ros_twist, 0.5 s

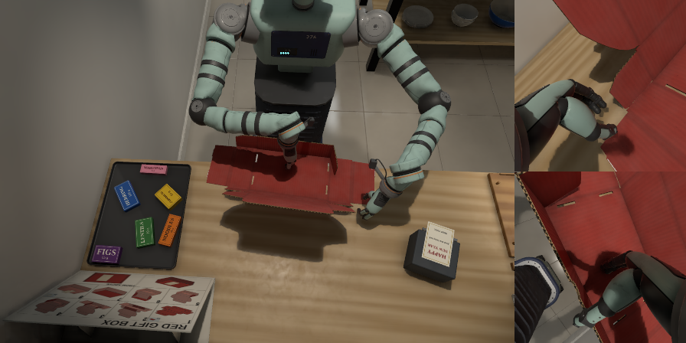R 404 -18 904, -58 -16 -80, 77 20 -60, 81, tips 13 -8 103, 18 89 104, 3 90 105. L 581 231 901, -32 -17 -93, -92 31 26, 30, tips 13 -18 104, 18 -61 106, 3 -61 105. Base. Camera 980 -50 1924, -43 -6 -90, -8 100 -3

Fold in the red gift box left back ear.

right_twist: {linear: {x: 0.000, y: -0.001, z: 0.000}, angular: {x: 0.00, y: 0.00, z: 0.00}}
right_gripper: {position: 0.081}
right_thumb: {thumb_x: 0.000, thumb_y: 0.000, thumb_z: 0.000}
right_index: {index_x: 0.000, index_y: 0.000, index_z: 0.000}
right_middle: {middle_x: -0.002, middle_y: 0.000, middle_z: -0.002}
left_twist: {linear: {x: -0.053, y: -0.070, z: -0.006}, angular: {x: -0.05, y: -0.15, z: -0.07}}
left_gripper: {position: 0.030}
left_thumb: {thumb_x: 0.000, thumb_y: 0.000, thumb_z: 0.000}
left_index: {index_x: 0.000, index_y: 0.000, index_z: 0.000}
left_middle: {middle_x: 0.000, middle_y: 0.000, middle_z: 0.000}
cmd_vel: {linear: {x: 0.000, y: 0.000}, angular: {z: 0.000}}
